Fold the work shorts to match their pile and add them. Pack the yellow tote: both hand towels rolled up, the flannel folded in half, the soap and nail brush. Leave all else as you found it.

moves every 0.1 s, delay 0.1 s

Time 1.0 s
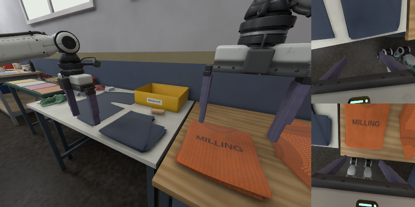C523 R545541307500600500586500449128e582507250 L431560350500600500586500449128e388509291 E530523

hold
E510499
E535498
E568495
E598493
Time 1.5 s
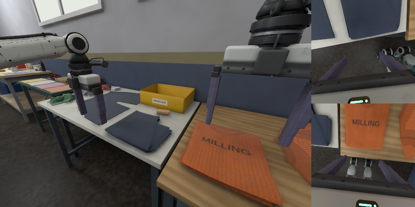C522 R552541303500600500582500442128e583507244 L441560355500600500582500442128e393509300 E535523

E616492
E616492
E597493
E564495
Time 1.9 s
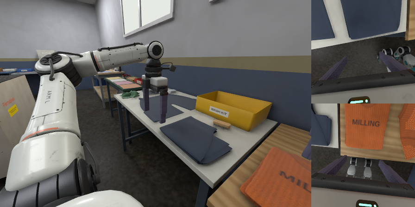C520 R581542270500600500546500411128e582508203 L507561368500600500546500411128e439510340 E562521

hold
hold
hold
hold
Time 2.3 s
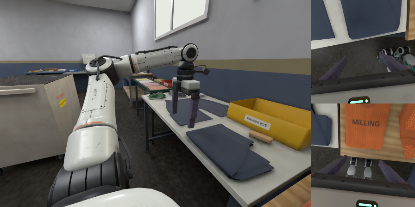C520 R587542257500600500531500405128e577508190 L530561364500600500531500405128e458510348 E572520

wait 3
E491500
E473501
E448501
E421502
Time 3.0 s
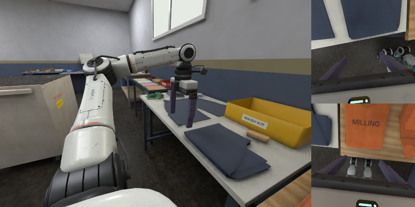C520 R586542260500600500534500406128e578508193 L525561365500600500534500406128e454510347 E570520

E395502
E372503
E353503
E338504
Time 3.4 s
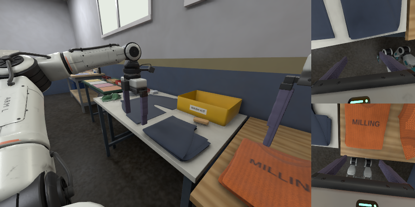C520 R566542291500600500569500427128e585508227 L468561364500600500569500427128e410510319 E546521

E329504
E326504
E329504
E337504
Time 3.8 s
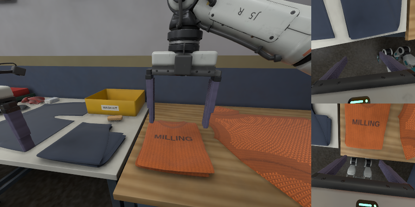C521 R506542319500600500600500491128e563508283 L384561309500600500600500491128e371510236 E505522

E350504
E369503
E391502
E417502
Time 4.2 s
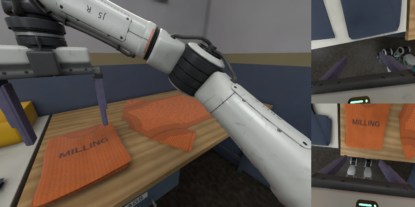C522 R447541303500600500583500555128e514507311 L358560219500600500583500555128e393509154 E466523

E446501
hold
hold
hold
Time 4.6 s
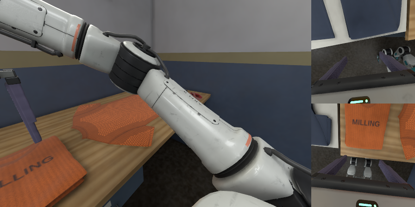C523 R427541284500600500564500577128e489507312 L367560178500600500564500577128e419509126 E449523

hold
hold
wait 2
E508507
E530527
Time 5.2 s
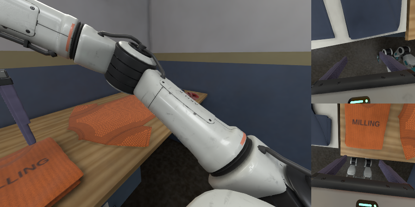C523 R426541283500600500563500578128e488507311 L367560177500600500563500578128e420509125 E448523

E563556
E596586
E621607
E631617
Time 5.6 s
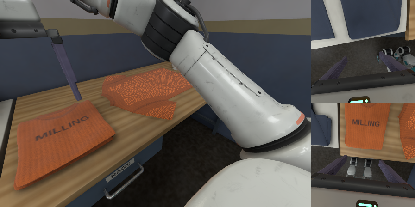C537 R445535303500600500582500557128e512501313 L359554217500600500582500557128e395503153 E465537

E627612
E607595
E574566
hold
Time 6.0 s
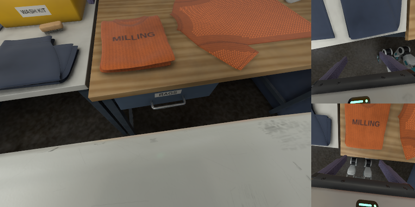C564 R490526326500600500600500508128e553492301 L372545296500600500600500508128e371494222 E495564

hold
hold
hold
hold
hold
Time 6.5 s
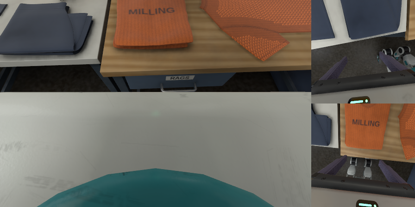C568 R499525328500600500600500499128e559491297 L379544309500600500600500499128e371493236 E500569

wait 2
L500500499
L499501498500499499500
L499502497501499498500
L499502496501498497500
L499503494500498497500e497505493
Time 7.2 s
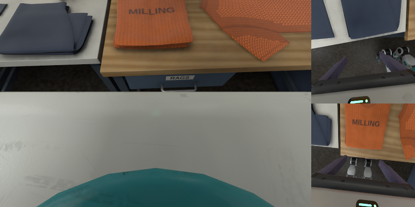C568 R499525328500600500600500499128e559491297 L378545308502600501600498500128e370495235 E500569

L500504493501498496500e497506492
L501505493501497496500
L502506493501497495500
L503507493501498494500
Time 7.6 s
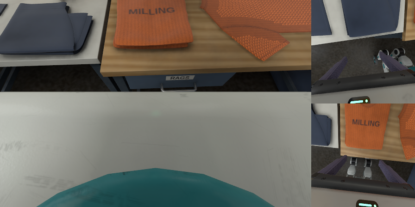C568 R499525328500600500600500499128e559491297 L378547305508600503600492504128e368498231 E500569

L505508493501498493500e495514492
L507509494501498493500e495515493
L510509495501499492500e494519495
L512509497500500492500e494521498
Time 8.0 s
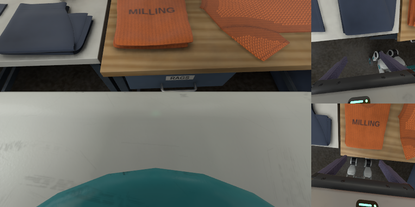C568 R499525328500600500600500499128e559491297 L381550302518598505598481507128e365506227 E500569

L515509498500501492500e494523502
L519509500501502491500e495523503
L522508501501503491500e496522505
L524506503501504492500e496522509
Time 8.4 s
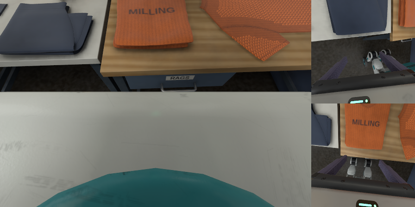C568 R499525328500600500600500499128e559491297 L388554302531595506595469504128e363515227 E500569

L527504504501505493500e496522514
L529502505501507494500e497520517
L530500505500508495500
L531498505500509496500
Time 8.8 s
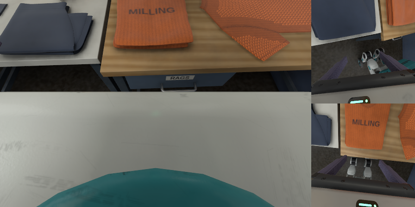C568 R499525328500600500600500499128e559491297 L400555303541591504591459496128e362524232 E500569

L532496504501509497500e502511523
Re501498500 L531493504501509498500e502504522
Re501499499 L530492503501510499500e503499523
L531490502502511501500e504497526
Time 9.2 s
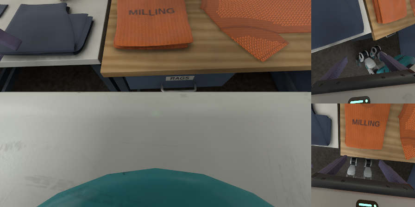C568 R499526328500600500600500499128e559491297 L413554305544590499588456484128e362530242 E500569

Re499502500 L529489500502511503500e505493525
L525490499501510504500e507488523
L522489498502508506500e507488522
L520489497502508507500e507484519
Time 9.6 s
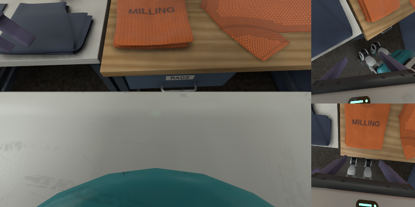C568 R499525328500600500600500499128e559491297 L425549305538592494587462469128e365526253 E500569

L517490496502508507500e507483516
L514490496502507507500e508480514
L511491496502505508500e508480512
L509491496502504509500e508479510
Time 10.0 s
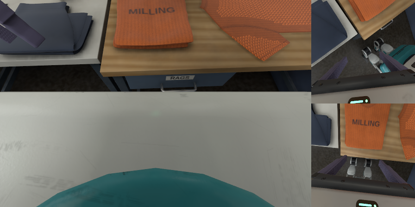C568 R499525328500600500600500499128e559491297 L432545303527596493587473458128e368519261 E500569

L507492495502504509500e508480508
L505492496503503508500e507482505
L503493496503502507500e506483502
L502494496502502507500e506483501
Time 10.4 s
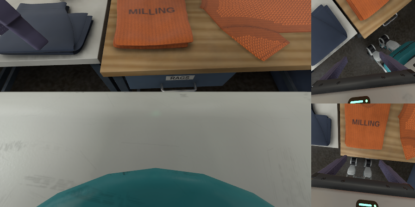C568 R499525328500600500600500499128e559491297 L435541301513599497587487453128e372510265 E500569

L501494497501501507500e506484501
L500495497501501506500e506486501
L500496498501501505500e504489500
L500497498501500504500e503491499
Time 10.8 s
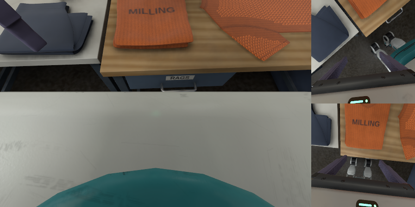C568 R499525328500600500600500499128e559491297 L435539299503600499587496451128e374503265 E500569

L500498499501500502500e502494499
L500499499501500501500
hold
hold
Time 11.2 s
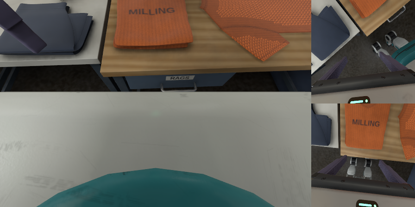C568 R499525328500600500600500499128e559491297 L435538299500600500587500451128e375500265 E500569

R516503494e521497497
R532506488e542492493
R540507486e548490488 L501499500
R539507485e545489484
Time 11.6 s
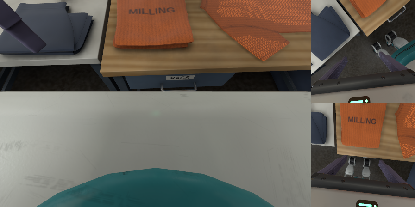C568 R508527325500600500600500499128e568490296 L435538299500600500587500451128e375501265 E500569

R537507485e542489480 L499500500
R538506486e539489477
R538506486e537493478
R538507486e536501481
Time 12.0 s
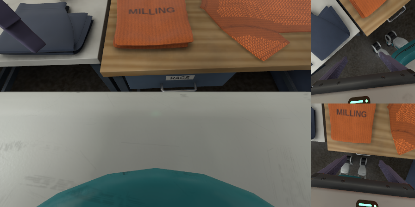C568 R525530318500600500600500499128e587485287 L435538299500600500587500451128e375500265 E500569

R538507485
R538507485
R538507486
R538507486
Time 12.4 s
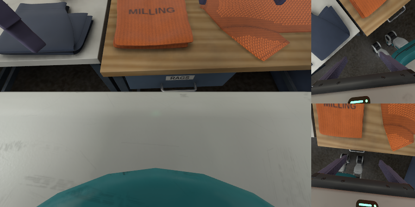C568 R541533312499600500600501499128e603488279 L435538299500600500587500451128e375501265 E500569

R538507486e529512478
R538507486
R538507486
R536507487
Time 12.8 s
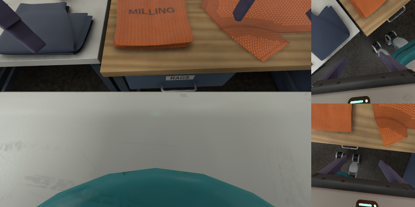C568 R558537305499600500600501499128e616494269 L435538299500600500587500451128e375500265 E500569

R522504492
R507501497
hold
hold
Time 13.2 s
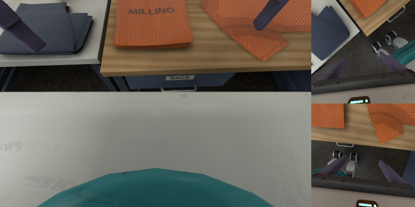C568 R565538302500600500600500499128e623500263 L435538299500600500587500451128e375500265 E500569

E502498
E517488
E544469
E578445
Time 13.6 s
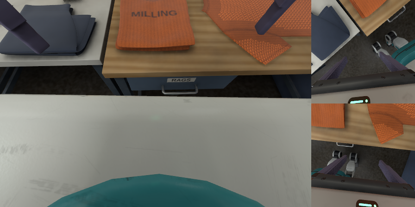C567 R568538299500600500600500495128e624500258 L438538301500600500585500448128e376501269 E502567

E608424
E629409
E637404
E631408
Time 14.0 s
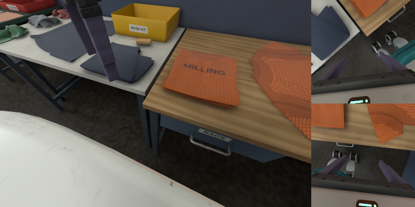C548 R589544257500600500587500451128e621505196 L473544316500600500553500415128e404506315 E529549

E611422
E580444
hold
hold
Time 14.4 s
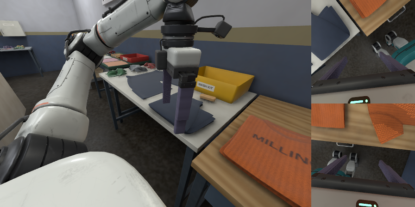C530 R592551212500600500557500418128e593512142 L514551316500600500510500401128e451513345 E555530

hold
hold
hold
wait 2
B500500502
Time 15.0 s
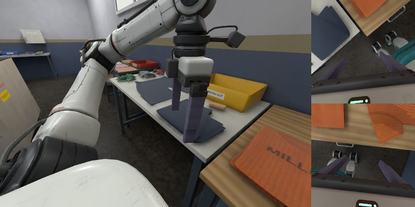C528 R591552208500600500553500415128e590513139 L518552315500600500506500400128e456514347 E557529

B500500509
B500500520
B500500531
B500500542
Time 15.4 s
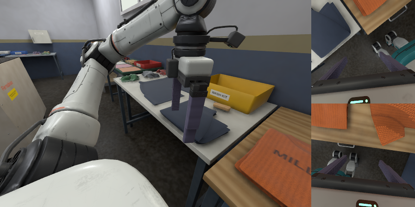C528 R591552208500600500553500415128e589513137 L518552315500600500506500400128e458514347 E557529

R500500501 L499500500 B500500552
B500500561
B500500567
B500500572
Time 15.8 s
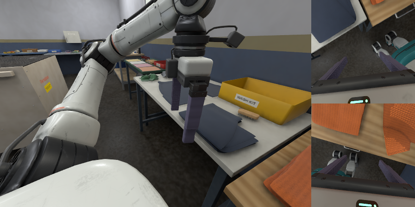C528 R591552208500600500553500415128e588513136 L517552315500600500506500400128e459514348 E557529

B500500576
L499500501 B500500577
R500500501 B500500577
L500500500 B500500575
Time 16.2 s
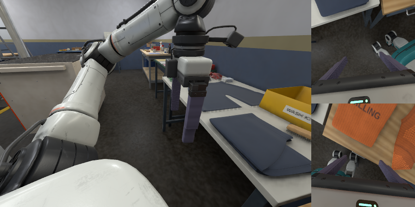C528 R591552208500600500553500415128e587513136 L517552316500600500506500400128e460514348 E557529

R500500500 B500500570
B500500564
B500500557
B500500548
